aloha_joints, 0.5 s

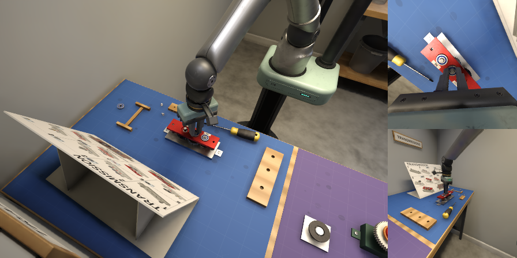R joints 22 38 4 91 -3 51 109, 576 -186 931, 1 0 -100, 81 -58 1, 15. Torso joints 523. Camera 977 -17 1496, -56 -25 -79, -45 89 5
[0.384, 0.665, 0.070, 1.588, -0.056, 0.883, 1.898, 0.14, 0.523]

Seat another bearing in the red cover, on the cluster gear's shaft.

[0.382, 0.699, 0.066, 1.590, -0.057, 0.856, 1.899, 0.14, 0.522]
